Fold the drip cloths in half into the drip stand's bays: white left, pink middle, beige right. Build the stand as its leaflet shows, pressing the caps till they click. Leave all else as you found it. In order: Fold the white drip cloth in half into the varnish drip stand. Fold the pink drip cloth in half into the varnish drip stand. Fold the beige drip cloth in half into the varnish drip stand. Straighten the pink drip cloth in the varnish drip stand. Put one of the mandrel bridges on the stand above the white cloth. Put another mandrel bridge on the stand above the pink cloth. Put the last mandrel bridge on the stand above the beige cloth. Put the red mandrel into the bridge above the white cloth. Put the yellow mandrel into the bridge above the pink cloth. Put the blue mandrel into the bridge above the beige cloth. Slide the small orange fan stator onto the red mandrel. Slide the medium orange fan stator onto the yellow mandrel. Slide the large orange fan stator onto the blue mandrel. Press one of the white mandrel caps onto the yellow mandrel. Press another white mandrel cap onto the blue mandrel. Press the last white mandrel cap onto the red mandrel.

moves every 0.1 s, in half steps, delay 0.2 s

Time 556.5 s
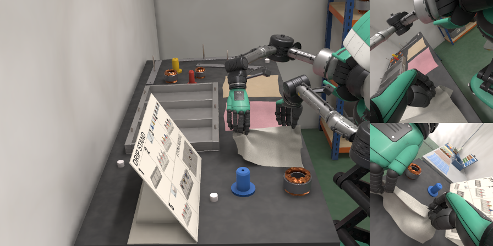C527 R536680586501600499496499400000t517554618i523562626m504551623r488551622l472553609e582642678 L577679584500600500495500400000t517450620i521439626m504450623r487449622l472447609e602640482

R500456500 L500456500
R500456500e499482496 L502456501
R502456500e497480495 L502456501
R500462500e500486494 L500462502
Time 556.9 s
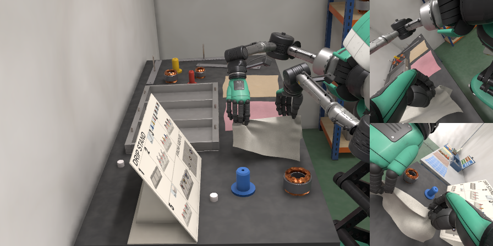C527 R536670585501600499496499400000t517554618i523562626m504551623r488551622l472553609e582639676 L577670584500600500494500400000t517450620i521439626m504450623r487449622l472447609e602636483

R500470500 L500472500
R500484500 L500482500
hold
hold
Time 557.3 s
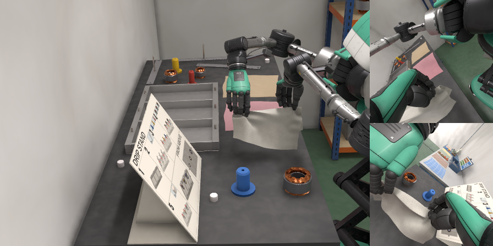C527 R536664585501600499496499400000t517554618i523562626m504551623r488551622l472553609e581637675 L577663585500600500495500400000t517450620i521439626m504450623r487449622l472447609e602634485

hold
hold
hold
hold
